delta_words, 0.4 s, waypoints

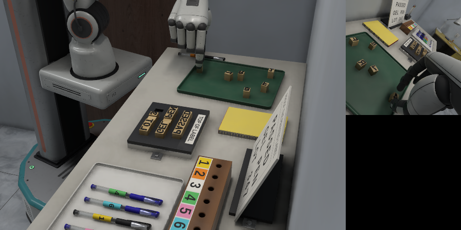R 60 552 1123, -2 100 -8, -18 -8 -98, 7, tips 29 44 177, 30 88 178, 7 57 90, -14 54 83, -30 54 78. Camera 598, -1 55 83, 100 2 0

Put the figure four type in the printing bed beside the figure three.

R down 10 open 1t500500500i500501501m500500500r500500500l501500500
